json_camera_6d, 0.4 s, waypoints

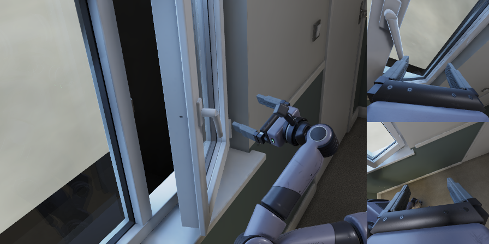R 796 -171 1064, -44 44 78, 70 -38 61, 94. L 174 -22 1028, -66 -31 69, 65 -70 31, 94. Camera 1843, -10 -86 -51
{"right": {"position": [0.796, -0.171, 1.064], "rotation": [-0.564, -0.814, 0.142, 0.697, -0.377, 0.610], "gripper": 0.094}, "left": {"position": [0.174, -0.022, 1.028], "rotation": [-0.385, -0.646, -0.659, 0.648, -0.698, 0.305], "gripper": 0.094}}

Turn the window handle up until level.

{"right": {"position": [0.796, -0.171, 1.064], "rotation": [-0.564, -0.814, 0.142, 0.697, -0.376, 0.610], "gripper": 0.094}, "left": {"position": [0.150, 0.004, 1.012], "rotation": [-0.400, -0.535, -0.745, 0.257, -0.845, 0.469], "gripper": 0.094}}
